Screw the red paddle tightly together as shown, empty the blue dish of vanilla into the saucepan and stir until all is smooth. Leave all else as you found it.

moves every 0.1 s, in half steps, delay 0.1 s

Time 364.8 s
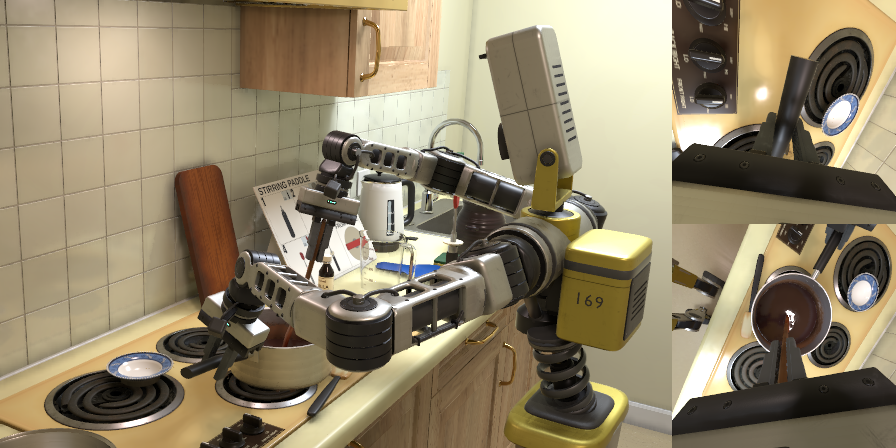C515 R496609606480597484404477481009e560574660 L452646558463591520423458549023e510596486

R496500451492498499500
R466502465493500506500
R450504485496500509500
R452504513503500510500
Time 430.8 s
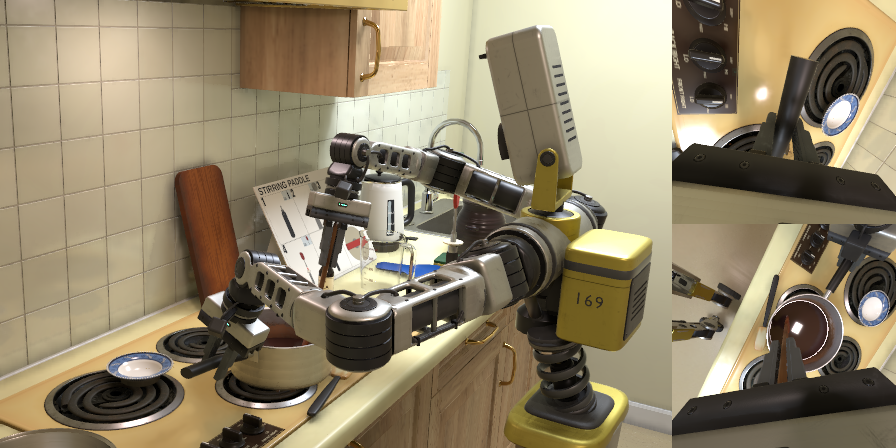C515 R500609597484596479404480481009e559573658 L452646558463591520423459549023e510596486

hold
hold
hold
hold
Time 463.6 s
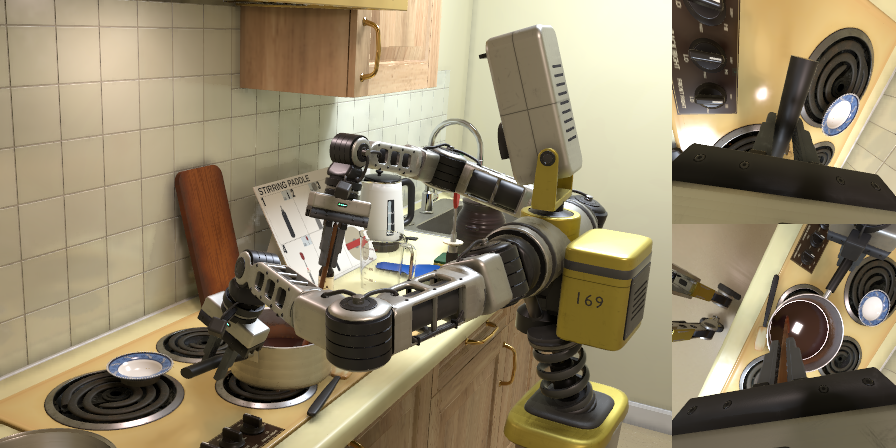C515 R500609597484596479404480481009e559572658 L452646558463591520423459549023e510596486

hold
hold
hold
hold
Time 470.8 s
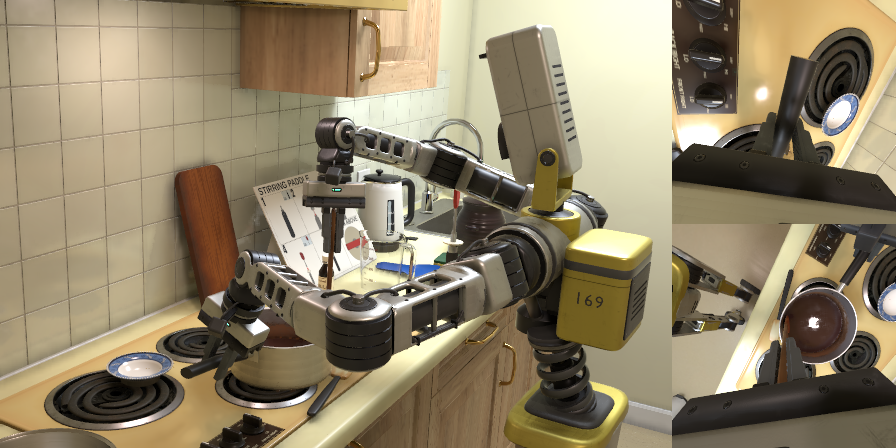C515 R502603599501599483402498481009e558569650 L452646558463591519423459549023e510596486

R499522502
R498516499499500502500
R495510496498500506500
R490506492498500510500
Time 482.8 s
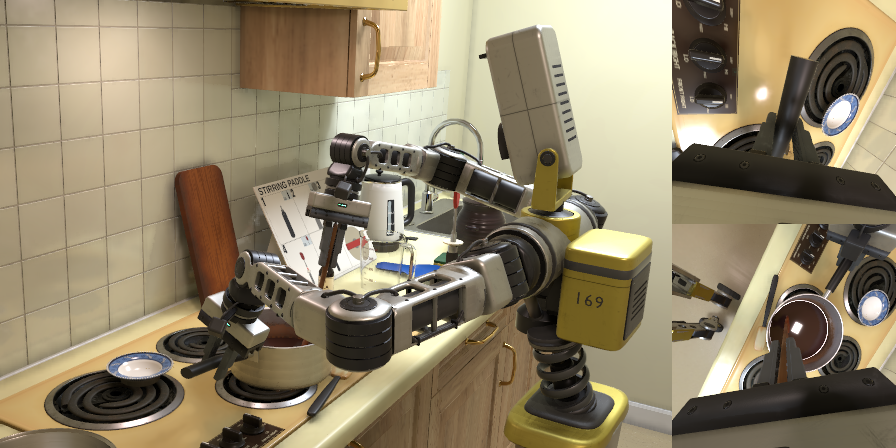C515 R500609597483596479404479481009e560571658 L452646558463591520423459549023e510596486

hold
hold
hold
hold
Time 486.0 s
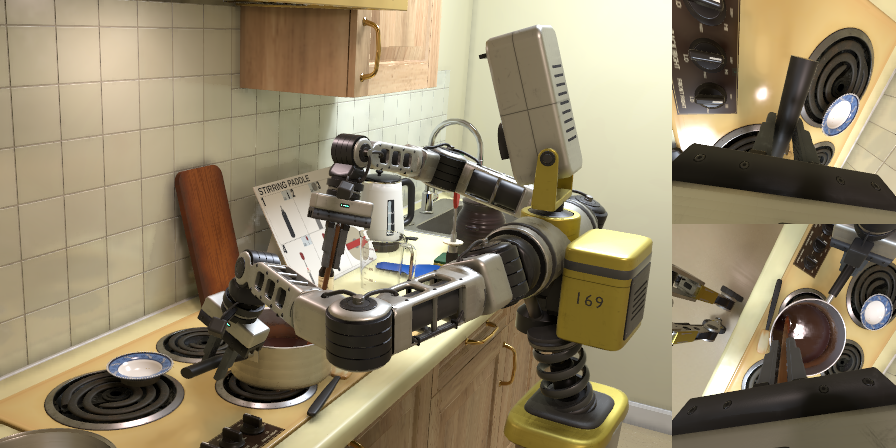C515 R498609593484596476404479481009e558572653 L452646558463591520423459549023e510596486

R432506508499500513500
R439506530504502512500
R451504549509504510500
R476502561511504504500
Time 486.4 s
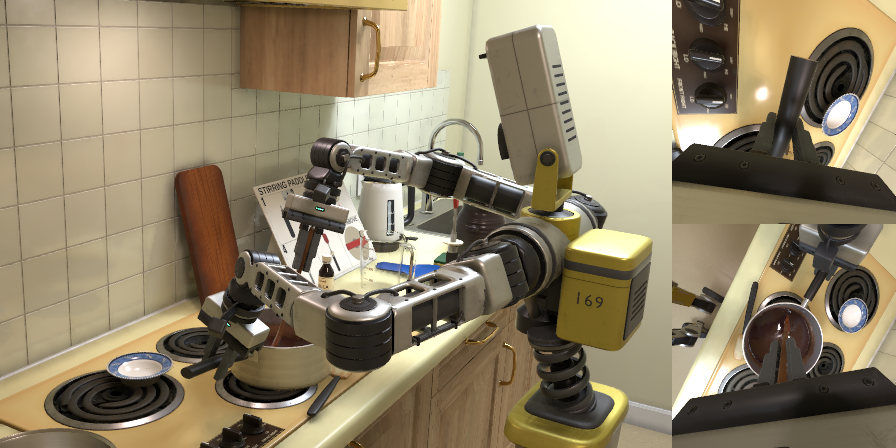C515 R485610596475594478406471481009e556573649 L452646558463591519423459549023e510596486

R499498568513504501500
R525496563512504496500
R545496550509502493500
R559496531506500490500
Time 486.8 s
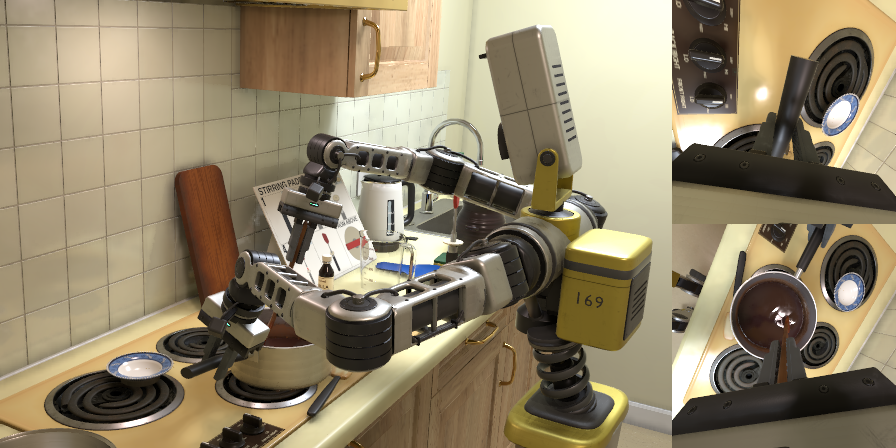C515 R486610609475596487405473482009e559571657 L452646558463591520423459549023e510596486

R564494512502500488500
R565494489498500489500
R557494471494498489500
R542496454491498490500
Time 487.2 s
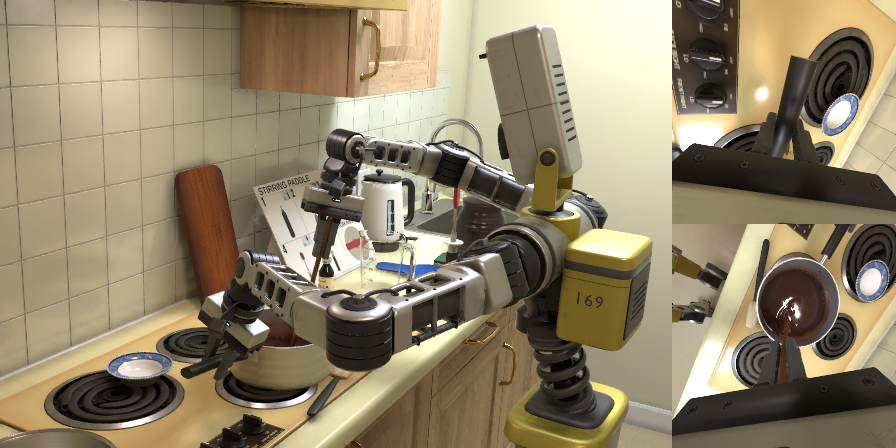C515 R500609610483598487404480481009e563570664 L452646558463591520423459549023e510596486

R523498440490498494500
R499502435489498500500
R476502439488498504500
R457502451491498507500
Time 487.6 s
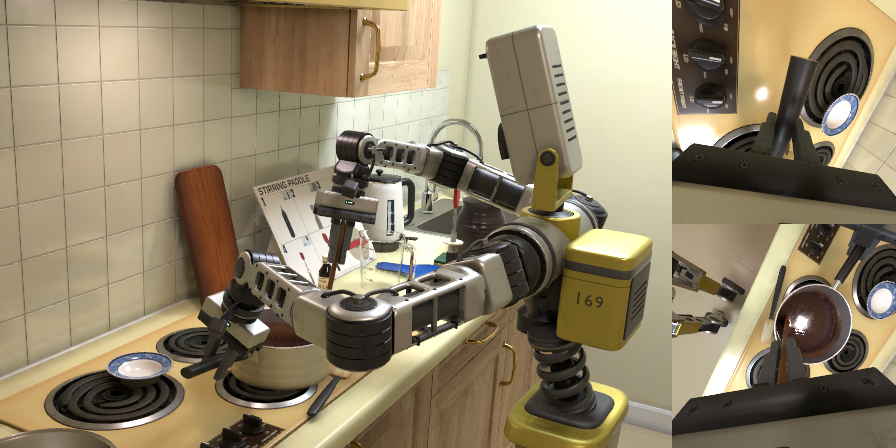C515 R503609598486597480404482481009e560571658 L452646558463591520423459549023e510596486

R444504467494498510500
R435506490498500512500
R432506510501502513500
R440506532506502513500
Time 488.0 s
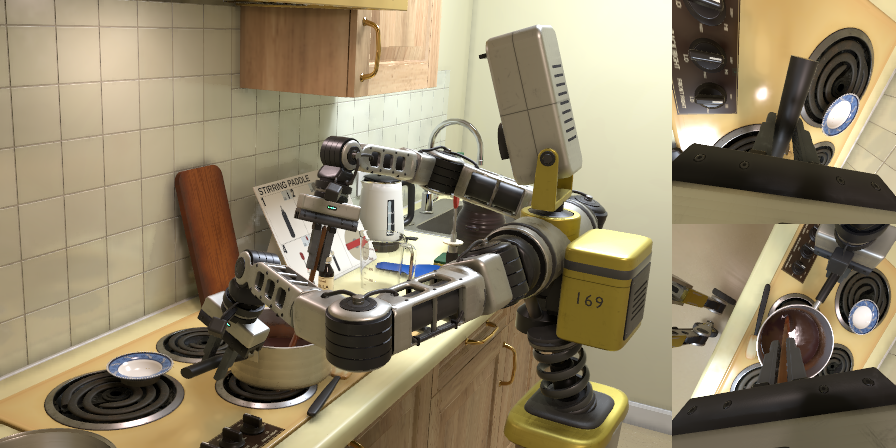C515 R490609593479595476405475481009e556573650 L452646558463591519423459549023e510596486

R456504552509504510500
R481502566511504504500
R504498568511504500500
R529496558510502495500
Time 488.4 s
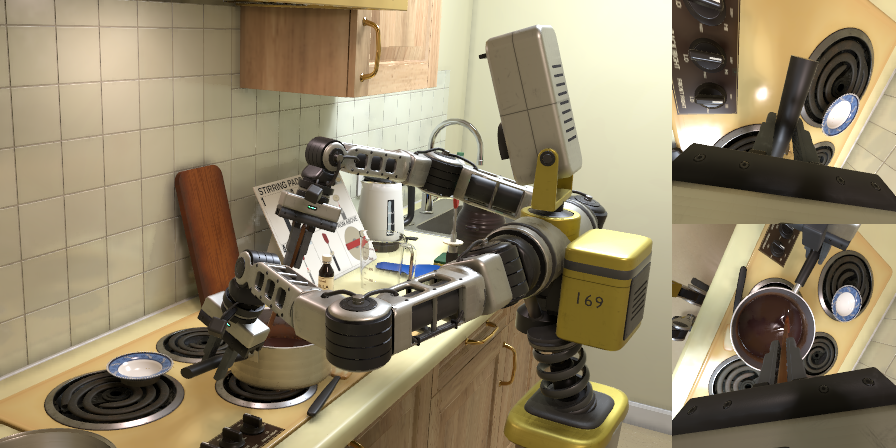C515 R483610604474595483406471482009e557572653 L452646558463591520423459549023e510596486

R546496546510502491500
R560496528507500488500
R565494508501500487500
R563494486496500488500e515488523
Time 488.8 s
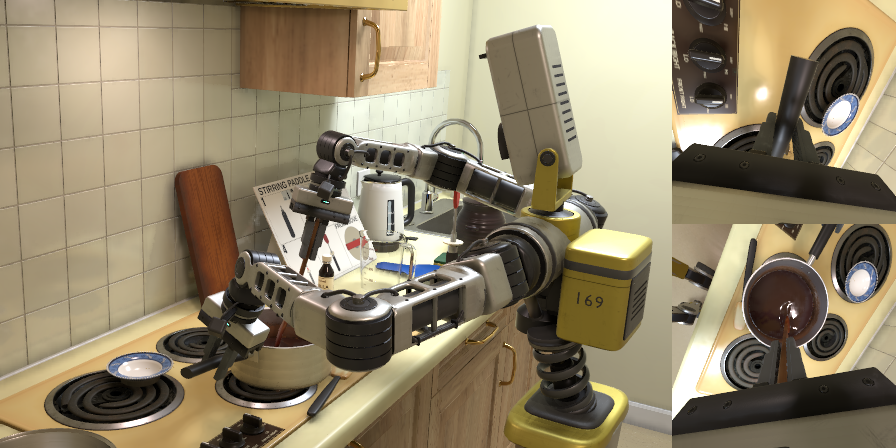C515 R494609612480597488404478481009e562570662 L452646558463591520423459549023e510596486

R555494468494498489500
R539496451492498493500
R521498442489498496500
R497500437487498499500
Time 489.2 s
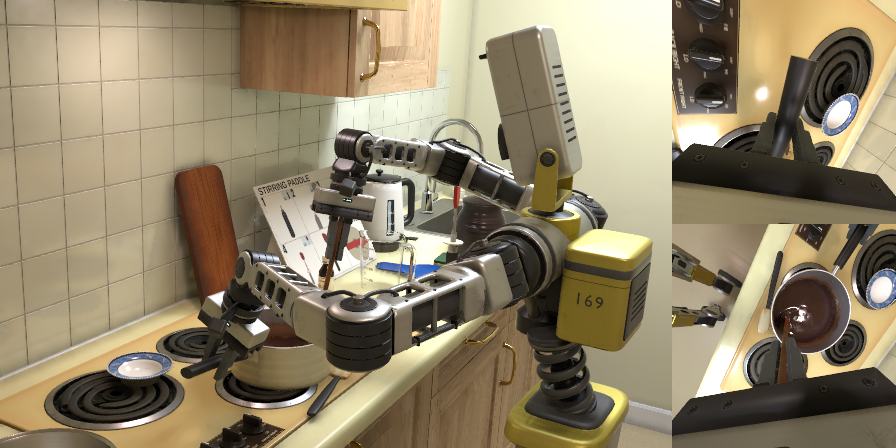C515 R504608604486598483403483481009e562569662 L452646558463591520423459549023e510596486

R476502441488498504500
R457504451491498507500
R444506467496500511500
R435506490499500513500
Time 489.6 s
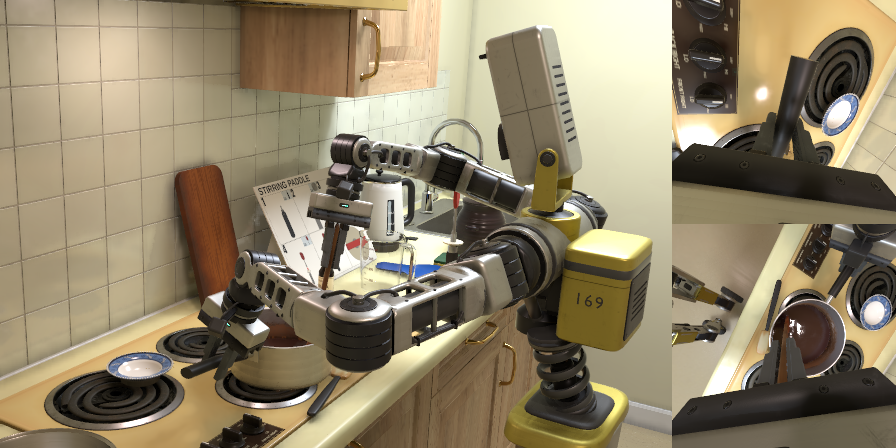C515 R498609593483596476404479481009e558572653 L452646558463591520423459549023e510596486

R434506509501500513500
R440504532505502510500
R454504551508504507500
R480502563511504504500
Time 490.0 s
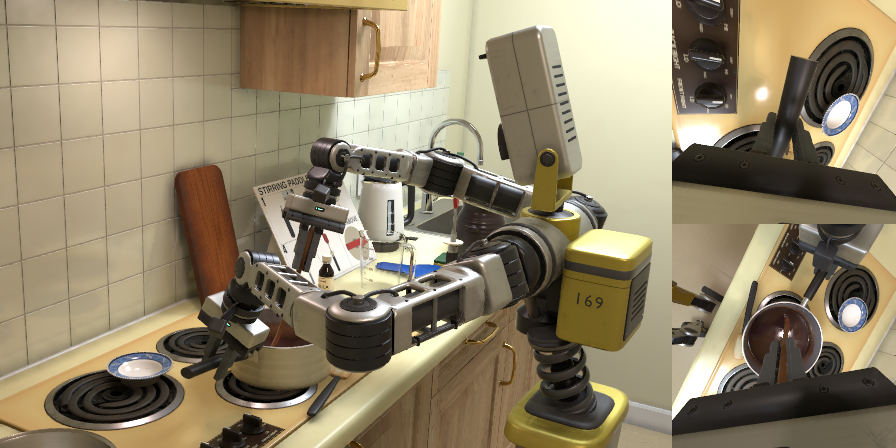C515 R485610596476595478406472481009e556573649 L452646558463591519423459549023e510596486

R504500568513504501500
R528496560512504496500
R548494547507502492500
R561494526504500489500
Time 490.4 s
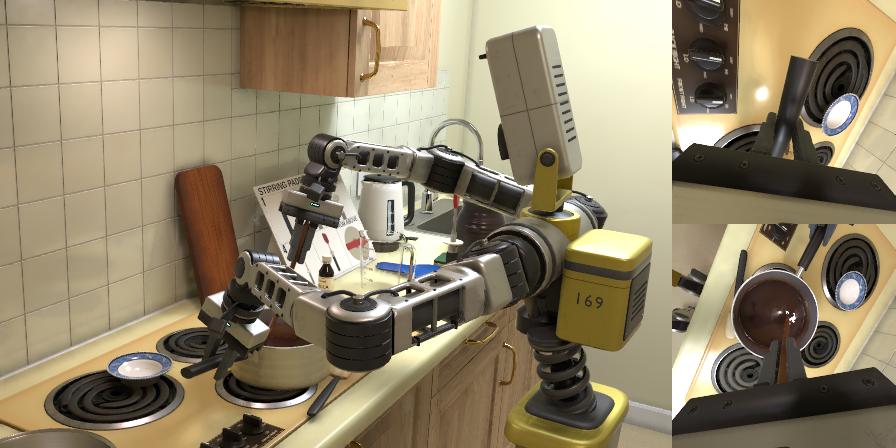C515 R487610609476596487405474482009e560571658 L452646558463591520423459549023e510596486

R566494507501500487500
R561494481498498489500
R551496462493498491500
R529498449490498494500
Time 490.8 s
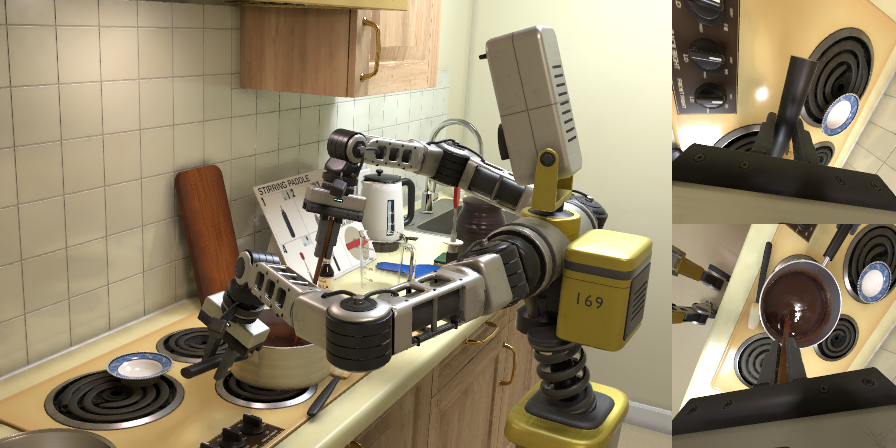C515 R500609609483598486404481481009e563569663 L452646558463591520423459549023e510596486

R505500444490498498500
R487502450491498501500
R482502465492498503500
R487500484
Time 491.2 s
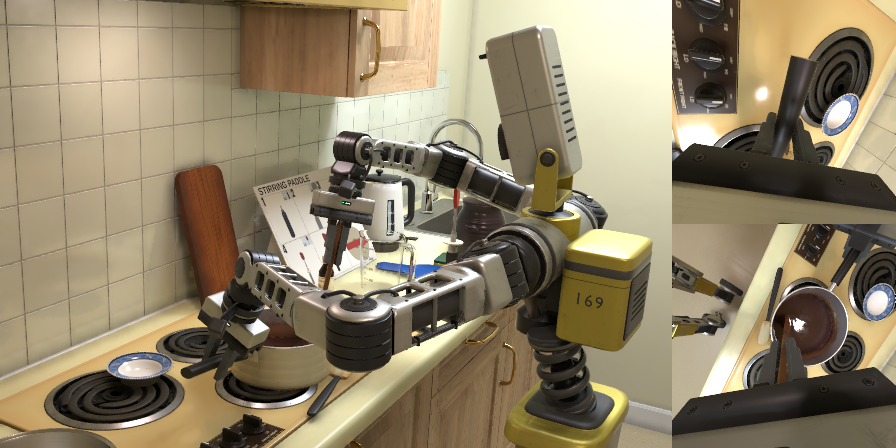C515 R501609598485597480404481481009e560571658 L452646558463591520423459549023e510596486

R495500496
hold
hold
hold
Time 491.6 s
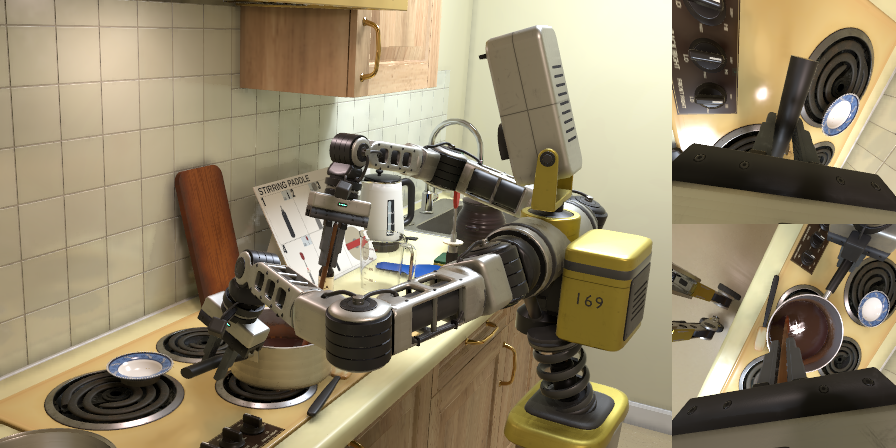C515 R500609597484596478404480481009e560571658 L452646558463591520423459549023e510596486

hold
hold
hold
hold
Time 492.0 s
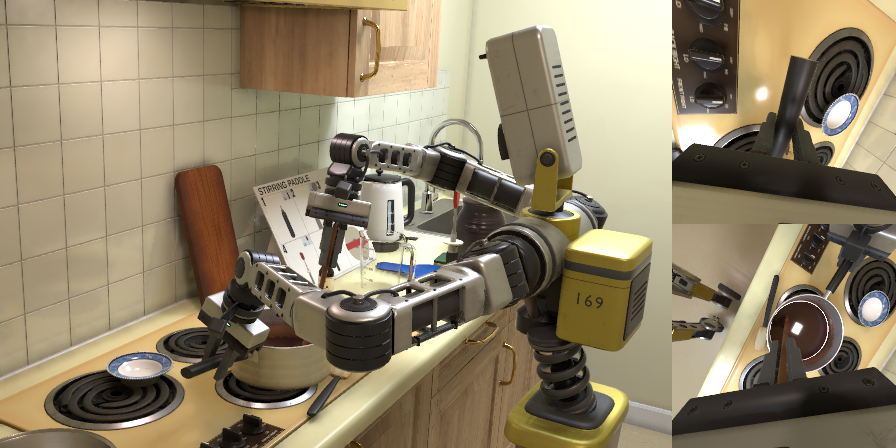C515 R500609597484596478404480481009e560571658 L452646558463591520423459549023e510596486

hold
hold
hold
hold
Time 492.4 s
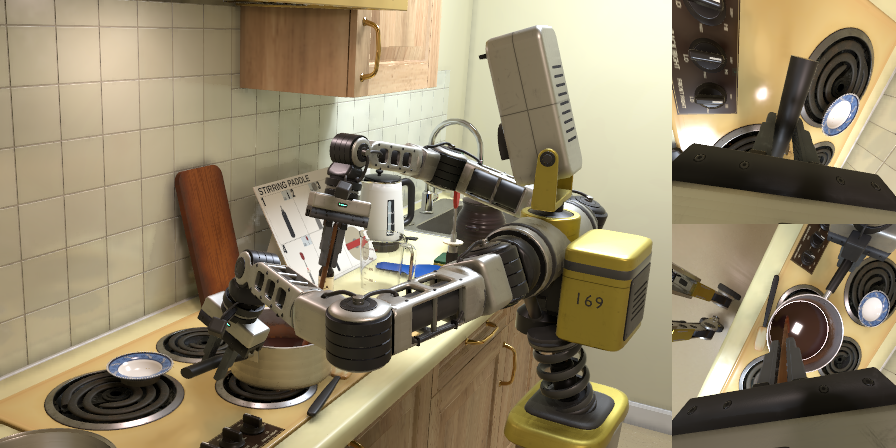C515 R500609597484596478404480481009e560571658 L452646558463591520423459549023e510596486

hold
hold
hold
hold
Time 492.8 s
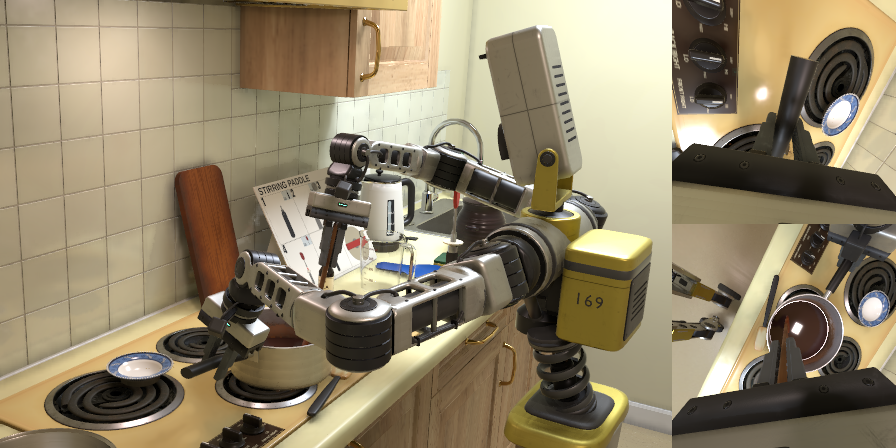C515 R500609597484596478404480481009e560571658 L452646558463591520423459549023e510596486

hold
hold
hold
hold
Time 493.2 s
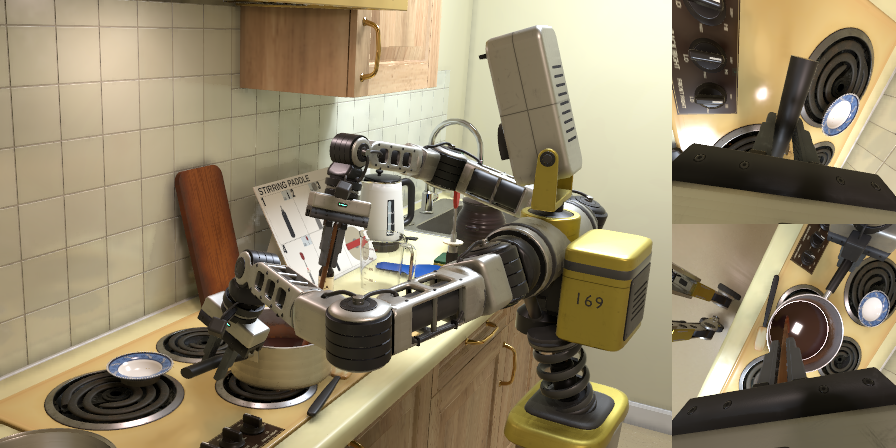C515 R500609597484596478404480481009e560571658 L452646558463591520423459549023e510596486

hold
hold
hold
hold
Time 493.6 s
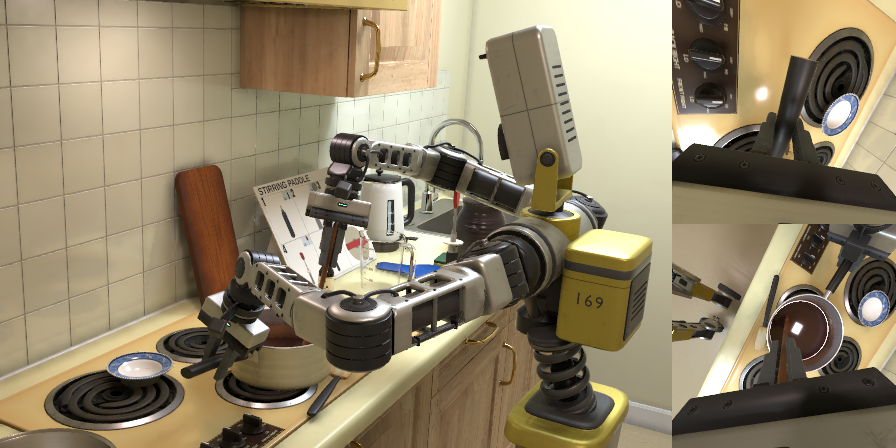C515 R500609597484596478404480481009e560571658 L452646558463591520423459549023e510596486

hold
hold
R481500488499500504500
R462502483497500507500
